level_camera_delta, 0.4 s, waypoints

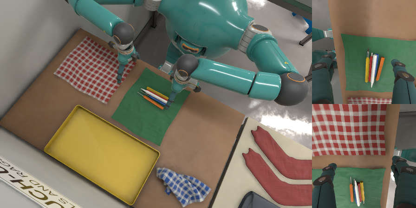R -73 797 437, -1 100 -1, 48 1 87, 126, tips 0 -75 145, 12 74 147, -12 74 147. L 139 794 320, 0 100 -1, -50 -1 -87, 126, tips 0 75 146, 12 -74 147, -12 -74 146. Base. Camera 1669, 6 95 32, 100 -7 0

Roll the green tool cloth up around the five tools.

R509503499500500500481t500513500i500487500m500488500 L501503502500500500481t500488500i500513500m500513500
